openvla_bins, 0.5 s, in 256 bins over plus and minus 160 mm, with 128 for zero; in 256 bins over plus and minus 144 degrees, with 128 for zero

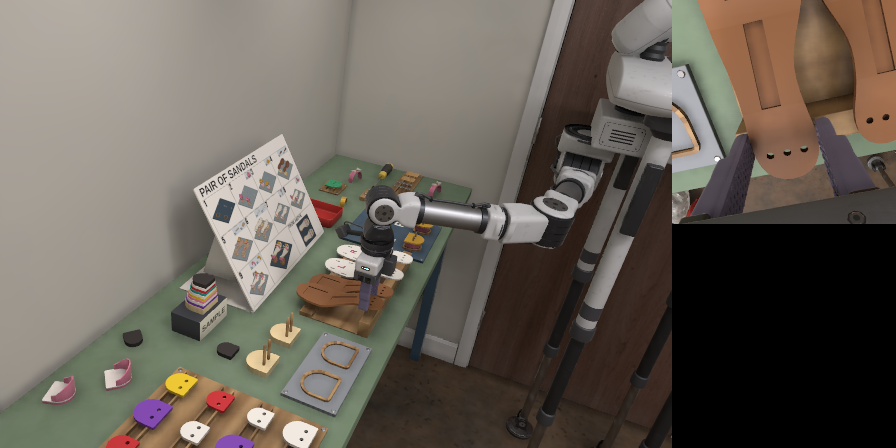R 70 159 1183, -10 88 47, 38 -41 83, 48. Base. Camera 761, 11 -88 -47

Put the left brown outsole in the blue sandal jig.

158 78 179 128 128 128 88 128 128 128
